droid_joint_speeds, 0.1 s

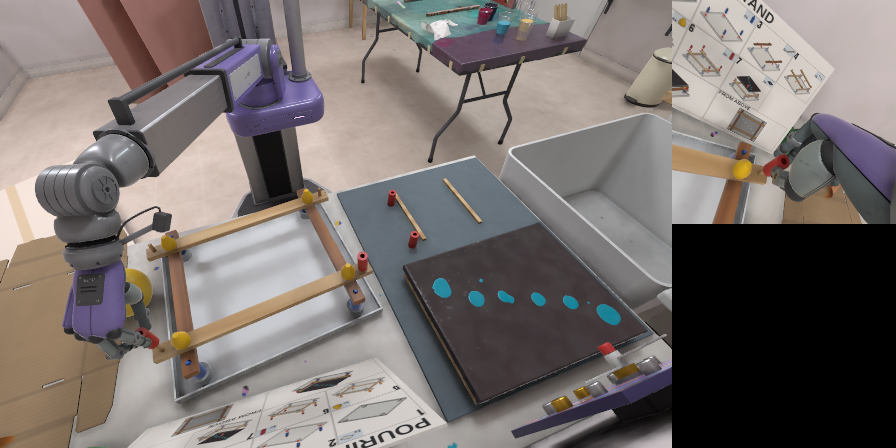R joints 23 101 304 5 -65 -8, 870 -314 166, 0 0 -100, 96 -26 0, 10, tips 15 35 121, 23 61 122, 5 60 122, -8 29 64, -17 31 56. Torso joints 513. Base. Camera 1147 -75 639, -62 19 -76, 32 95 -3

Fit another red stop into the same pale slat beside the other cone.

[0.03, -0.06, -0.031, 0.11, 0.17, 0.08, 1.00, 0.000, 0.000, 0.000, 0.000, 0.000, 0.000, 0.000, 0.000, 0.000, 0.000, 0.000, 0.000, 0.000, 0.000, 0.000, 0.000, 0.000, 0.000, 0.00]
